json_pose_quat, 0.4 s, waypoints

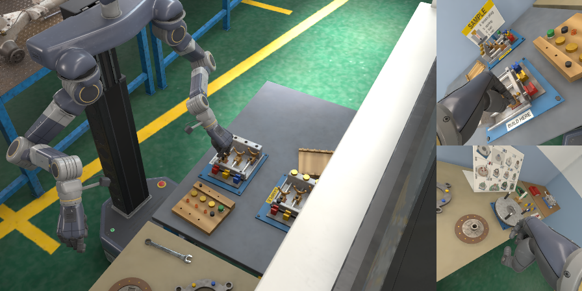R 355 -521 222, 0 0 -100, 67 -75 0, 10, tips 18 29 106, 18 65 108, 6 43 74, -10 40 66, -21 39 59. L 378 123 60, 1 0 -100, -100 -6 -1, 0, tips 8 -50 120, 19 -36 119, 6 -45 63, -10 -43 56, -22 -42 51. Base. Camera 1122 -849 1358, -43 55 -71, 80 60 -2
{"right": {"position": [0.355, -0.521, 0.222], "rotation": [0.001, -0.934, -0.356, -0.002], "gripper": 0.010, "thumb": [0.018, 0.029, 0.106], "index": [0.018, 0.065, 0.108], "middle": [0.006, 0.043, 0.074], "ring": [-0.010, 0.040, 0.066], "little": [-0.021, 0.039, 0.059]}, "left": {"position": [0.378, 0.123, 0.060], "rotation": [0.001, -0.730, 0.684, -0.004], "gripper": 0.000, "thumb": [0.008, -0.050, 0.120], "index": [0.019, -0.036, 0.119], "middle": [0.006, -0.045, 0.063], "ring": [-0.010, -0.043, 0.056], "little": [-0.022, -0.042, 0.051]}, "base": [0.000, 0.000, 0.000]}

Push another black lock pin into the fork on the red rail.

{"right": {"position": [0.356, -0.521, 0.222], "rotation": [-0.001, -0.933, -0.361, -0.002], "middle": [0.006, 0.043, 0.072], "ring": [-0.010, 0.040, 0.065]}, "left": {"position": [0.380, 0.124, 0.057], "rotation": [0.002, -0.732, 0.681, 0.002], "thumb": [0.014, -0.051, 0.121], "index": [0.020, -0.039, 0.120], "middle": [0.006, -0.045, 0.065], "ring": [-0.010, -0.042, 0.058], "little": [-0.022, -0.041, 0.053]}, "base": [0.000, 0.001, 0.000]}
